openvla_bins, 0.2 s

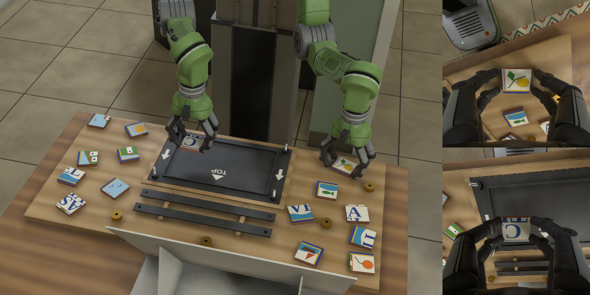R -70 -17 1408, -2 74 67, 96 21 -21, 45, tips 18 -30 146, 18 31 146, -18 30 146, -18 -31 146. L 306 42 1419, 0 75 66, 82 38 -42, 57, tips 18 36 146, 18 -37 146, -18 -37 147, -18 37 147. Base. Camera 1004, 1 -75 -66

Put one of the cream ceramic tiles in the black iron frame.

169 142 125 127 126 125 60 128 126 128 128 130 128 128 130 129 128 126 128 128 128 128 128 128 128 118 128 128 128 128 127 128 128 129 129 128 128 128 128 128 128
